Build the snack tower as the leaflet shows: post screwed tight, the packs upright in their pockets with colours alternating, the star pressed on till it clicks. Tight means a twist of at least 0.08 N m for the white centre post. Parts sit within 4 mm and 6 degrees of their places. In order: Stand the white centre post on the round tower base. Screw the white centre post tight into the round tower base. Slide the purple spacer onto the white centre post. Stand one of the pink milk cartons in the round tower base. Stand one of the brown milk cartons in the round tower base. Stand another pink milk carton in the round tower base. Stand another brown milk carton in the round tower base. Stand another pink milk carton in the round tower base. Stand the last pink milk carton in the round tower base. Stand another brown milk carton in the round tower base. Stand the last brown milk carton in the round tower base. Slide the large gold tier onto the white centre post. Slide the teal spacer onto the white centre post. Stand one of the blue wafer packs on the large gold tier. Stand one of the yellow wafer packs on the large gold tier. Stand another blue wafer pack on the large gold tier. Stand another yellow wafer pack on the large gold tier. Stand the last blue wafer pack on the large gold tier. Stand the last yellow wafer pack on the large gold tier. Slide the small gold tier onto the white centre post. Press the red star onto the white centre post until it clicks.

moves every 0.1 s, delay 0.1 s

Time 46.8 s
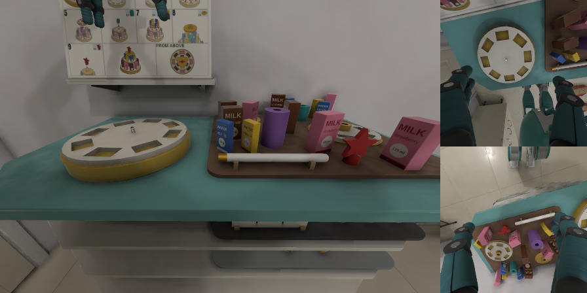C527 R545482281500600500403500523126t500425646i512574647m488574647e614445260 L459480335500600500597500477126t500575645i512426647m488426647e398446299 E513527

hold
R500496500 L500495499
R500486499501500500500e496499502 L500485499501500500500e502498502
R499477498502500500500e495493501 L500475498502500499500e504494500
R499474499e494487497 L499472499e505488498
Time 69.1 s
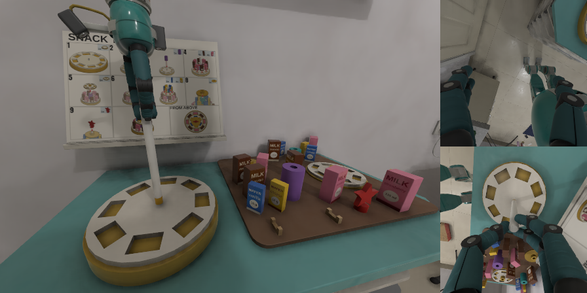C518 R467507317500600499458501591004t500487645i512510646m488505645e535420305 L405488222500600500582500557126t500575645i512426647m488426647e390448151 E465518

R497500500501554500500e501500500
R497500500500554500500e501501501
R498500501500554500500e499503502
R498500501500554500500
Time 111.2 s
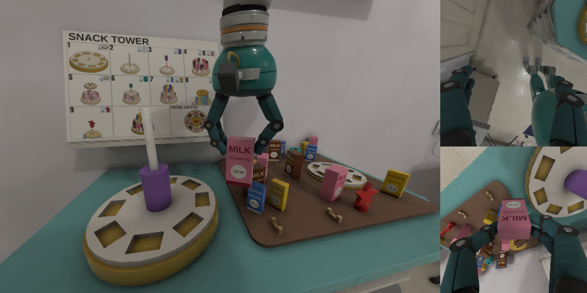C518 R508523312505598521403499526042t500471645i512530647m488530646e574445321 L405488222500600500582500557126t500575645i512426647m488426647e390448151 E465518

R454512477501485500500e445504503
R454512477502484500500e445504498
R454512477502484500500e447507495
R456513478502485500500e450509492
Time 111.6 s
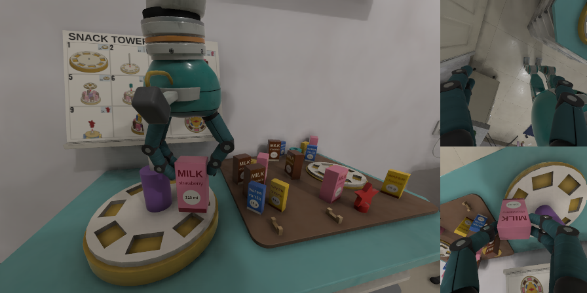C518 R487528301500597524400500503042t500471645i512530647m488530646e549447323 L405488222500600500582500557126t500575645i512426647m488426647e390448151 E465518

R466514483502489500500
R477512489501494500500
R489508494
R497503498500499501500
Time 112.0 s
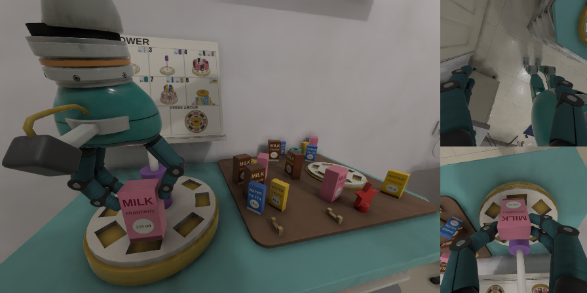C518 R472534294497597526401501486042t500471645i512530647m488530646e531452320 L405488222500600500582500557126t500575645i512426647m488426647e390448152 E465518

hold
hold
hold
hold
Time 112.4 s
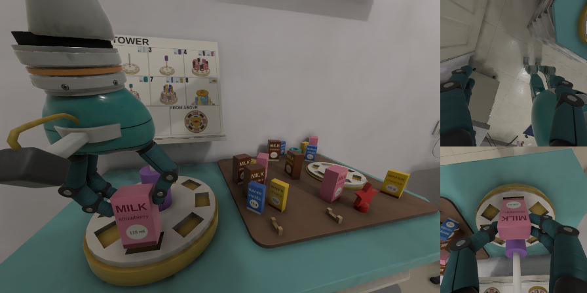C518 R471535293496597526401500485042t500471645i512530647m488530646e530452320 L405488222500600500582500557126t500575645i512426647m488426647e390448151 E465518

R500501502
R500504502500499500500
R500505502501499500500
R500505502501499500500
R500505501
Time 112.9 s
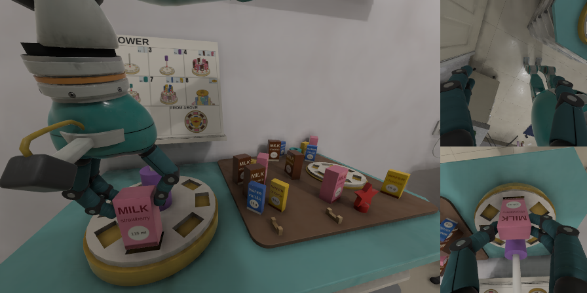C518 R471537294496596526401500484042t500471645i512530647m488530646e530453320 L405488222500600500582500557126t500575645i512426647m488426647e390448151 E465518

R500505501
R500505500
R500505500
R500499500
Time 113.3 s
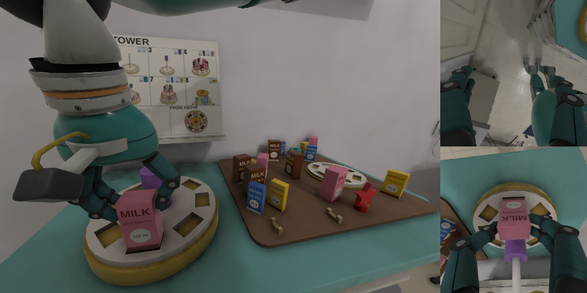C518 R471539295496596527401500484042t500471645i512530647m488530646e530455320 L405488222500600500582500557126t500575645i512426647m488426647e390448151 E465518

hold
hold
hold
hold
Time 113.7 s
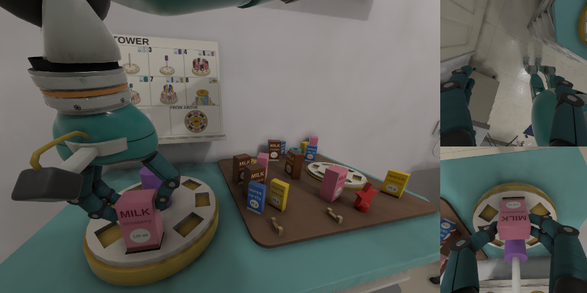C518 R471538295496596526401500484042t500471645i512530646m488530646e530455320 L405488222500600500582500557126t500575645i512426647m488426647e390448151 E465518

hold
R500498500
R500495500
R501494500500500501500
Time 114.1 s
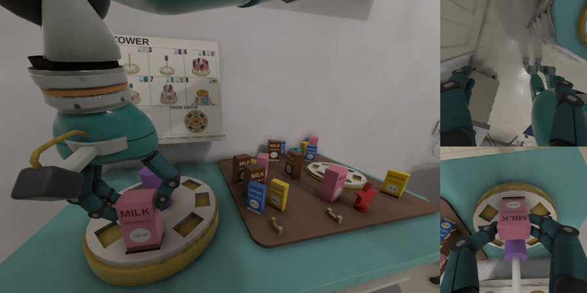C518 R471538295496596526401500484042t500471645i512530646m488530646e530454320 L405488222500600500582500557126t500575645i512426647m488426647e390448151 E465518

R502496500
R501498500
hold
hold
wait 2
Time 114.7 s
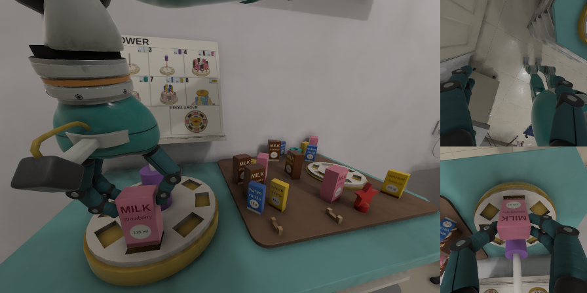C518 R471537295495596526401499484042t500471645i512530646m488530646e531454320 L405488222500600500582500557126t500575645i512426647m488426647e390448151 E465518

R499499499502500499500
R498500496506500498500
R497501494508500497500
R497502494508500496500
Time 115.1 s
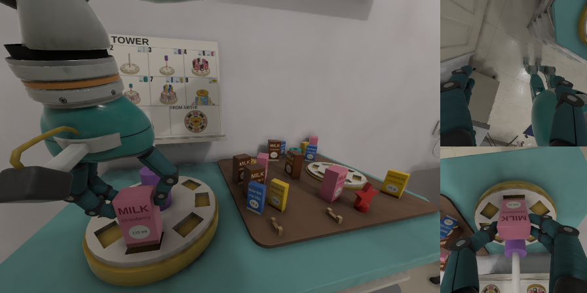C518 R471537294497595532401502484042t500471645i512530646m488530646e528453319 L405488222500600500582500557126t500575645i512426647m488426647e390448151 E465518

R497502495507500497500
R498503496505500498500
R500504498
R499503498
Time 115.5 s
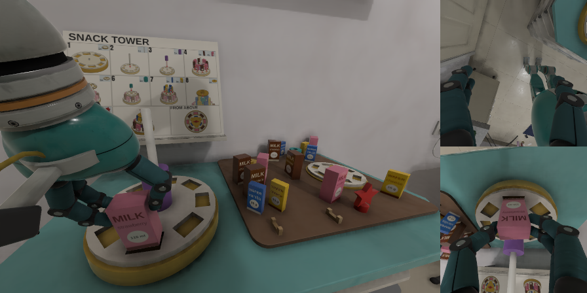C518 R470538292501592540402508484042t500471645i512530646m488530646e520453315 L405488222500600500582500557126t500575645i512426647m488426647e390448151 E465518

R498501497
R498500497499500500500
R500500500496500502500
R502500504493500503500
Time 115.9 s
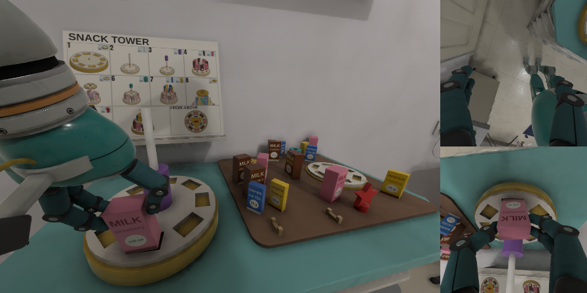C518 R470539291501592539402508484042t500471645i512530647m488530646e518454315 L405488222500600500582500557126t500575645i512426647m488426647e390448151 E465518

R502501506493500504500
R502502505494500503500
R502503504494500503500
R502503504495500502500
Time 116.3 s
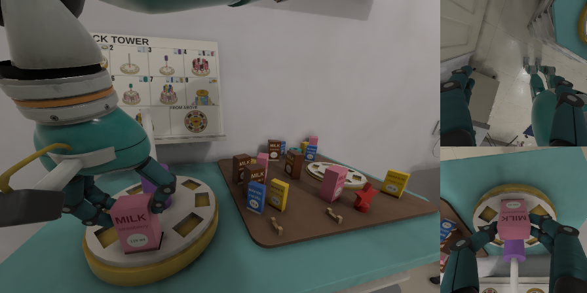C518 R470539293497595530401501484042t500471645i512530647m488530646e526455318 L405488222500600500582500557126t500575645i512426647m488426647e390448151 E465518

R502504503
R501505502499500501500
hold
hold
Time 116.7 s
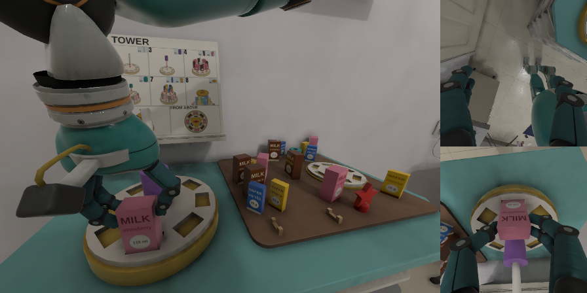C518 R471541294495596526401499484042t500471645i512530646m488530646e529457321 L405488222500600500582500557126t500575645i512426647m488426647e390448151 E465518

hold
R500501500t500512497i500490498m500490498
Rt500505499i500496499m500496499
Rt500499500i500501500m500501500
Rt500498500i500502500m500502500
Rt500497500i500503500m500503500
Rt500496500i500504500m500504500
Rt500494500i500504500m500504500
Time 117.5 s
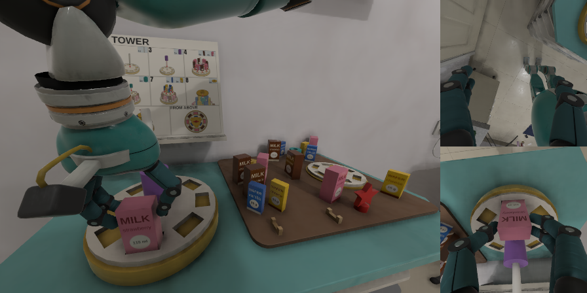C518 R471541294495596526401499484048t500468645i512533647m488533646e530457321 L405488222500600500582500557126t500575645i512426647m488426647e390448151 E465518

R500500500i500502500m500502500
Ri500501500
hold
R500498500
R501488501
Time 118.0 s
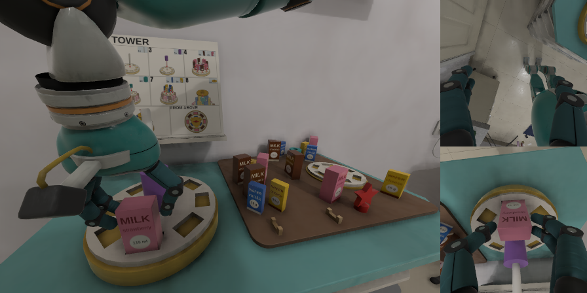C518 R471541294495596526401499484055t500463645i512536647m488535646e530457321 L405488222500600500582500557126t500575645i512426647m488426647e390448151 E465518

R503475504t500497500i500504500m500504500
R512470515t500496500e523478502
R523472527500500499500
R531483535500501499500
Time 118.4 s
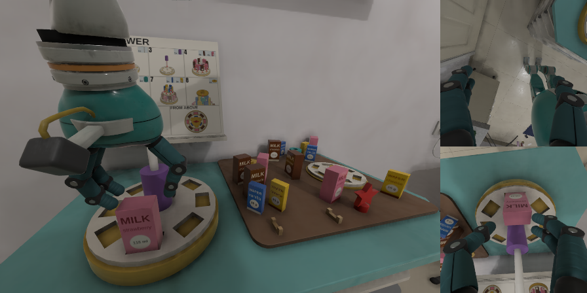C518 R473532297494596526401499484060t500461645i512538647m488538646e535451321 L405488222500600500582500557126t500575645i512426647m488426647e390448151 E465518

R534495540500503500500
R535502541500503500500
R535502541500503500500
R535501541500504499500e545499498
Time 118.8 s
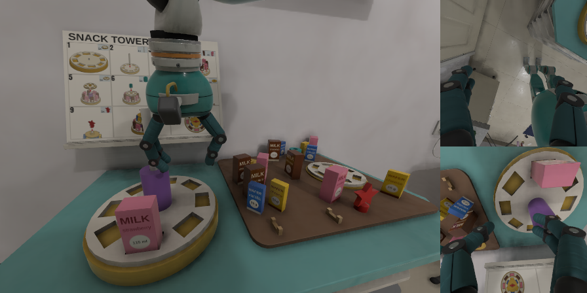C518 R488528314495596526401499487063t500459645i512539646m488539646e557449324 L405488222500600500582500557126t500575645i512426647m488426647e390448151 E465518

R535502541500504499500e541499495
R535501541500503500500e540501493
R536502542500503500500e537502492
R536503542500504500500
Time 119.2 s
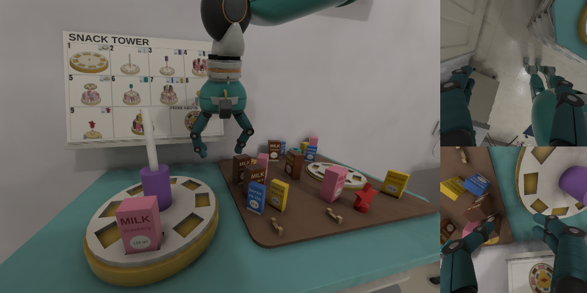C518 R503529332497596526400499492063t500459645i512539646m488539646e576450322 L405489222500600500582500557126t500575645i512426647m488426647e390448151 E465518

R535501542500504500500
R535501542500503500500
R535502541500503499500
R535502541501504499500
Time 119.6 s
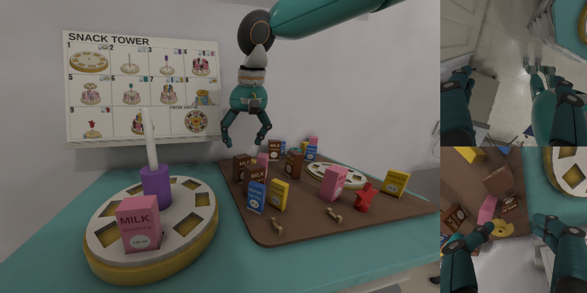C518 R519530351498597526400499497063t500459645i512539646m488539646e589451318 L405488222500600500582500557126t500575645i512426647m488426647e390448151 E465518

R535501541501504500500
R535501541500503500500e509502496
R535501541500503500500e505502498
R535502542501504500500e502503500
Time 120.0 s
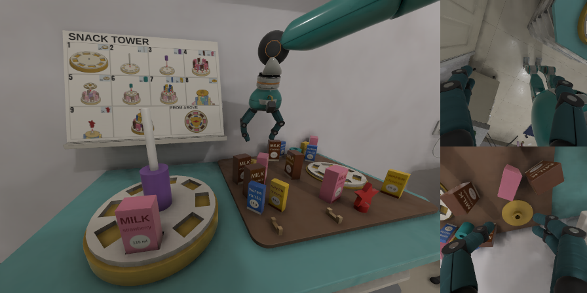C518 R534531369500597525400499502063t500459645i512539646m488539646e596453316 L405488222500600500582500557126t500575645i512426647m488426647e390448151 E465518

R535502541501504500500
R535501541500503499500
R534502540500503499500
R526508530
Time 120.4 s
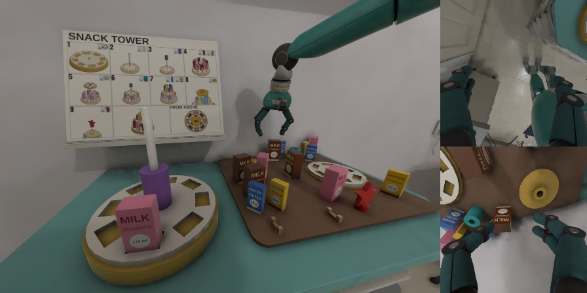C518 R550531387501597525400499508063t500459645i512539646m488539646e595455317 L405488222500600500582500557126t500575645i512426647m488426647e390448151 E465518

R516513519501501500500
R508510510
R502504503
hold
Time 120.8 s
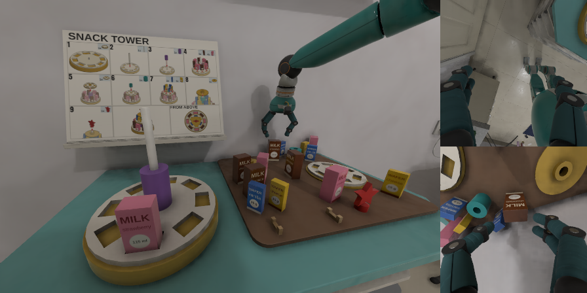C518 R558535397502597525400499510063t500459645i512539646m488539646e593459319 L405488222500600500582500557126t500575645i512426647m488426647e390448151 E465518

hold
R499508501
R499517502500499500500t500504500i500497500m500497500
R499521501
